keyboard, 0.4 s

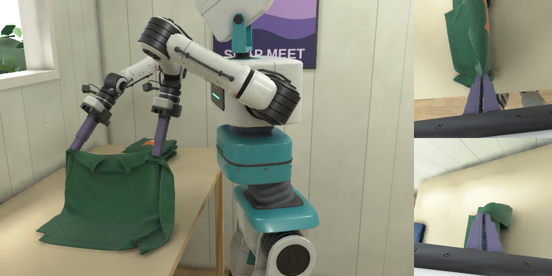R -443 353 1280, -48 76 -43, 19 57 80, 4. L -163 353 1207, -23 95 -22, 22 27 94, 4. Base. Camera 1379, -1 25 97, 100 2 0

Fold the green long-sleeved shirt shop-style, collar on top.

R> d1 f5 w4 z2 L> d2 f4 w5 x3
